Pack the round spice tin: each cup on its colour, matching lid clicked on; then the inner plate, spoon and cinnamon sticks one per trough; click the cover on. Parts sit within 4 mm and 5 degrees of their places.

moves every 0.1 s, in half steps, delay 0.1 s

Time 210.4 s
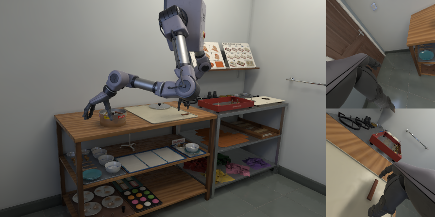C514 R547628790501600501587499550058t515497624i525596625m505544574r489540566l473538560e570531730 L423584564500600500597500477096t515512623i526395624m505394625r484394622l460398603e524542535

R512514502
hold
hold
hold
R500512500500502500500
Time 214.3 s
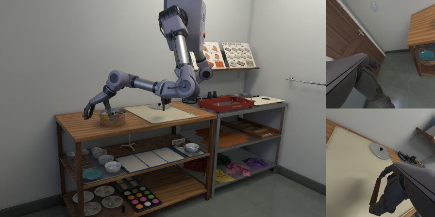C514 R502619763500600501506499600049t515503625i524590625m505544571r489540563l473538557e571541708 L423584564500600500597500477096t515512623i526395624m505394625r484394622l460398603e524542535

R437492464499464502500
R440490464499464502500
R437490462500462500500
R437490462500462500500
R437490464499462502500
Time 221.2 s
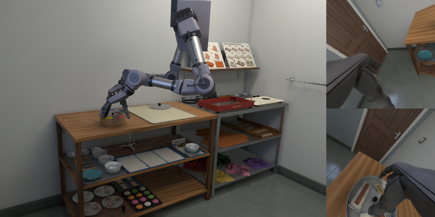C514 R414602717499600499407498464054t515499624i525593626m505544574r489540566l473538559e514552709 L445584573500600500600500492096t515512623i526395624m505394625r484394622l460398603e549542559

B488448544
B490458536
B492469527
B496483515
hold
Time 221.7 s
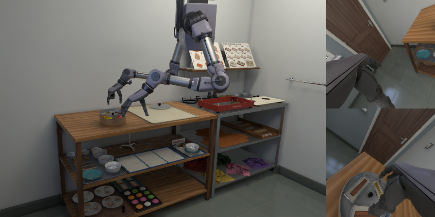C514 R413601722499600499413498450054t515499624i525593626m505544574r489540566l473538559e513552729 L465585585500600500600500507096t515512623i526395624m505394625r484394622l460398603e570542587

hold
hold
hold
hold
hold
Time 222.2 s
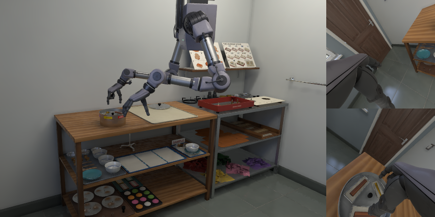C514 R413601722499600499414498450054t515499624i525593626m505544574r489540566l473538559e513552730 L465584585500600500600500508096t515512623i526395624m505394625r484394622l460398603e571542588

hold
Rt500499500i500502500m500500503
Rt500496500i501506500m500503520
Rt500492500i501509500m500523542
Rt500490499i501509499m500547543
Ri501506499m500550527
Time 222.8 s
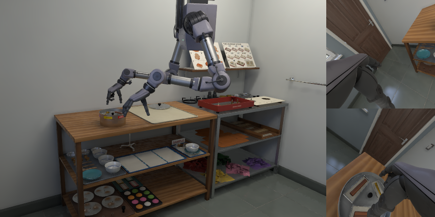C514 R413601722499600499414498450071t515493624i526602626m505556609r489540566l473538559e513552730 L466584585500600500600500508096t515512623i526395624m505394625r484394622l460398603e571542588

Rm500536508
Rm500521501
Rm500510500
hold
hold
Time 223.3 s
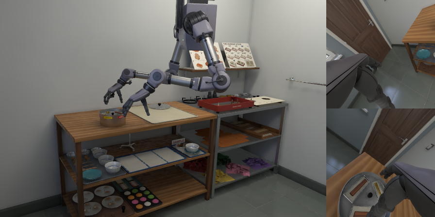C514 R413601722499600499414498450096t515488623i526606624m505606625r489540566l473538559e513552730 L466584585500600500600500508096t515512623i526395624m505394625r484394622l460398603e571542588

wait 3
R513502521500508500500t500506501i499495501m500498500
R526506543500518500500t500510501i499491501m500495500
R541510565500528500500t500512501i499489501m500492500
R549512579500534500500t500511500i499490500m500490500
R554514586500538500500t500511500i499490500m500489500
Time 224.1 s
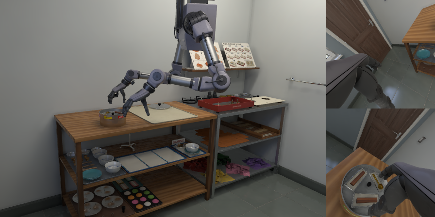C514 R419603733498600499407498464082t515500624i525595626m505599625r489540566l473538559e520553736 L466584585500600500600500508096t515512623i526395624m505394625r484394622l460398603e571542588

R557514590500540500500t500511500i499490500m500489500
R553514588500538500500t500511500i499490500m500489500
R553514588500538500500t500511500i499490500m500490500
R554512586502538501500t500504500i500495500m500490500
R556512587502538501500t500502500i500495500m500495500
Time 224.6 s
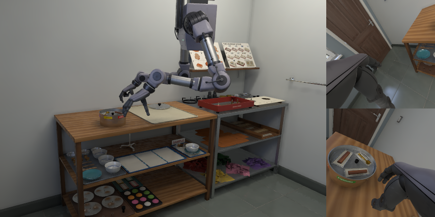C514 R434606757498600499400498500049t515517624i523579626m505582625r489540566l473538559e538552752 L466584585500600500600500508096t515512623i526395624m505394625r484394622l460398603e571542588

R555514589500538500500t500502500i500496500m500495500
R554514591500538500500t500499500i500499500m500499500
R555514589500538500500t500502500i500499500m500498500r500500499l500500499
R554514586500538500500t500501500i500499500m500498500r500500501l500500501
R554512586503538499500m500499500r500500501l500500501
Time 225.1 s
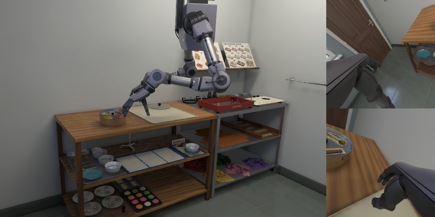C514 R449610782498600500406498535043t515518624i523575626m505576625r489540566l473538559e552544768 L466584585500600500600500508096t515512623i526395624m505394625r484394622l460398603e571542588

R553512588503540499500t500503500i500497500m500498500r500500499l500500499
R554514586500538500500t500501500i500499500m500499500r500500499l500500499
R553514588500538500500
R553512588500538500500i500501500r500500501l500500501
R553512588500540500500
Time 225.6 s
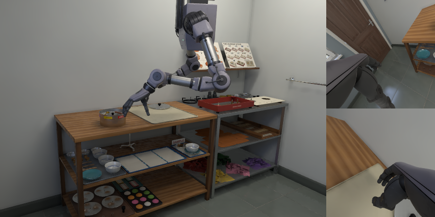C514 R464613806498600501425498566039t515520624i523573626m505574625r489540565l473538559e558534782 L466584585500600500600500508096t515512623i526395624m505394625r484394622l460398603e571542588

R556514587500540500500
R554514586502538501500
R555512589503538499500
R555512589501538498500
R555512589500540500500
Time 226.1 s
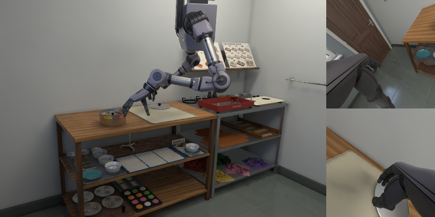C514 R479617830499600502453498588040t515519624i523574626m505574625r489540566l473538560e559526791 L466584585500600500600500508096t515512623i526395624m505394625r484394622l460398603e571542588

R553514585500538500500
R550522582501536498500
R545530574503534499500
R534534554503528499500
R521536532501520498500
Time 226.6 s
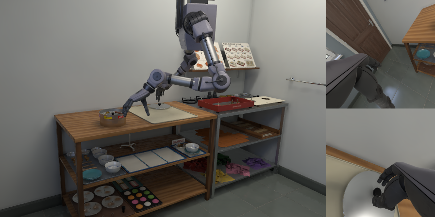C514 R492623853499600502486497599040t515519624i523574626m505574625r489540566l473538560e554526794 L466584585500600500600500508096t515512623i526395624m505394625r484394622l460398603e571542588

R510524515500512500500
R502508504
hold
hold
R498516499t500502500i500498500m500498500
